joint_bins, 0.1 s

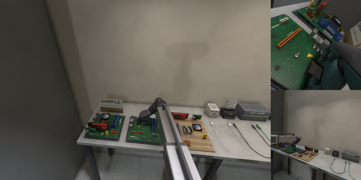R joints 0 85 273 38 -82 -89, 795 119 12, 0 1 -100, 9 100 1, 17, tips 17 22 104, 17 74 105, 6 34 80, -8 30 72, -18 31 62. Torso joints 635. Base. Camera 44 173 782, 85 1 -52, 2 -100 0

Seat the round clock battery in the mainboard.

128 128 128 128 128 128 50 128 128 128 128 128 128 128 128 129 128 128 129 128 128 129 128 128 128 128
